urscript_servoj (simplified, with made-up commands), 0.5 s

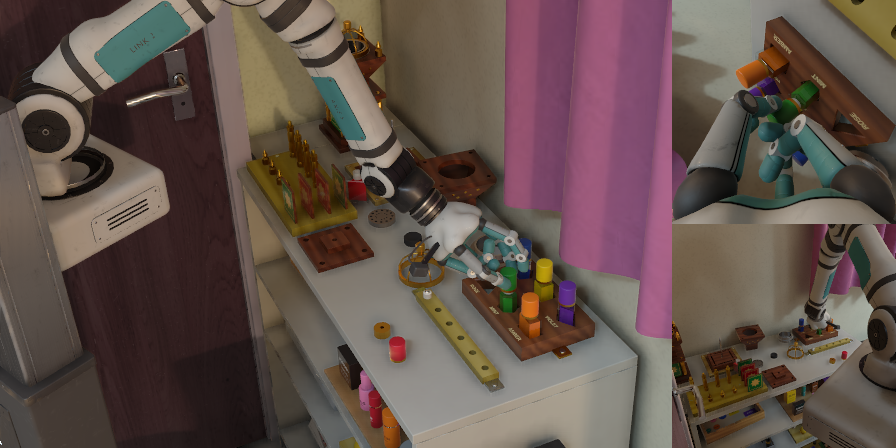R joints 38 52 106 48 -31 -129, 515 -472 87, 27 -69 -67, 82 53 -23, 21, tips 0 -17 147, -22 7 87, -9 -14 111, -11 18 148, -39 -13 146. Torso joints 766. Base. Camera -593 -1286 1115, 57 61 -55, 69 -72 -8
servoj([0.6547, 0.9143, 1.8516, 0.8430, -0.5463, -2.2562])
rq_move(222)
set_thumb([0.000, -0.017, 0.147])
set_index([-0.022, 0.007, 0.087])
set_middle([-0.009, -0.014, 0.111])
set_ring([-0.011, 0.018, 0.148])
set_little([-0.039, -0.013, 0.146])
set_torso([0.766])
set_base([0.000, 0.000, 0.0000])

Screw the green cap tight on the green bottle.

servoj([0.5402, 1.0089, 1.6176, 1.6377, -0.7344, -2.6059])
rq_move(246)
set_thumb([0.000, -0.004, 0.138])
set_index([-0.020, 0.007, 0.093])
set_middle([-0.012, -0.016, 0.105])
set_ring([-0.007, 0.002, 0.142])
set_base([0.000, 0.000, 0.0002])
